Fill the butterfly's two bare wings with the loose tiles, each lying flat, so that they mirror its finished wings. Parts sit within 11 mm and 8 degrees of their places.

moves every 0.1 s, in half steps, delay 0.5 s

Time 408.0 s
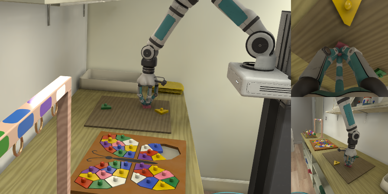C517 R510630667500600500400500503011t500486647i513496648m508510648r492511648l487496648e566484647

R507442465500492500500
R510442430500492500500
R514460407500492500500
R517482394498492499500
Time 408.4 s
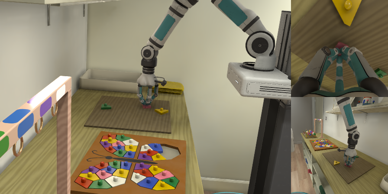C517 R510630667500600500400500503008t500488647i512496647m507510647r493510647l489496647e567484647

R516496389498492499500
R516498389500492500500
R515498391500492500500
R516498392498492499500
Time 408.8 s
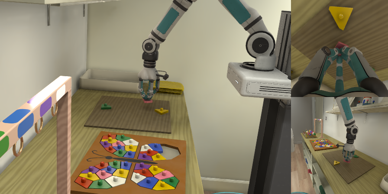C517 R512619657500600500400500497008t500488647i512496647m507510647r493510647l489496647e573475638

R516498392498492499500
R516498392498492499500
R516498392497492501500
R516498392497492501500
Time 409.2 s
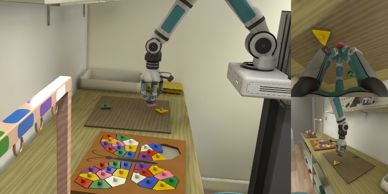C517 R515618633500600501400500491008t500488647i512496647m507510647r493510647l489496647e575473627

R516498392500492500500
R515498391500492500500
R517498390497492501500
R516498392497494501500
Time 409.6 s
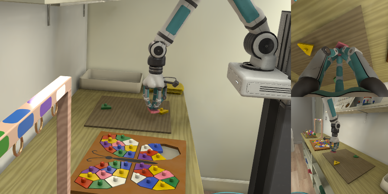C517 R518618609501600501401501485008t500488647i512496647m507510647r493510647l489496647e576472615

R516498392498494499500
R515498391498492499500
R516498392497492501500r511483487l518505488
R516498392497492501500
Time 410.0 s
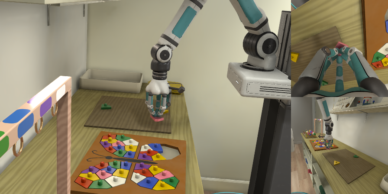C517 R521618585501600501402501480008t500488647i512496647m507510647r493510647l489496647e577474604

R516500392500492500500
R515504393500492500500
R515514405498492499500
R514526420497492501500
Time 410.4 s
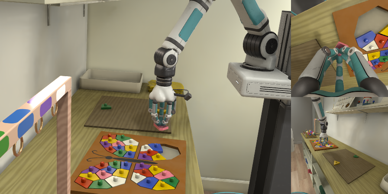C517 R524618557500600500404501474008t500488647i512496647m507510647r493510647l489496647e579477593

R508532449497492501500
R505532480498492499500
R502518497
hold
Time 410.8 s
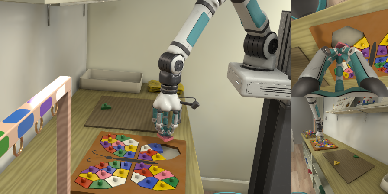C517 R527619537501600501405501469008t500488647i512496647m507510647r493509647l489496646e579483581

R501498503499500502500
hold
hold
hold
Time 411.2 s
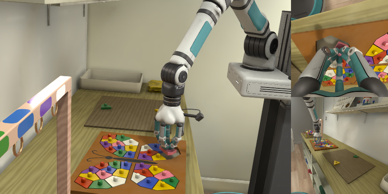C517 R528626527501600501407501463008t500488647i512496647m507510647r493509647l489496646e578489576

hold
hold
R502496504
hold
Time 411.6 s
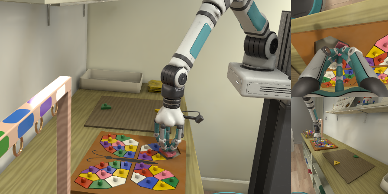C517 R528627527501600500407501463008t500488647i512496647m507510647r493509647l489496646e578489576

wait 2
R502500501
R502504501
R502508501501500503500
R501508503
R503508502
R502508501m491485489
R500506500
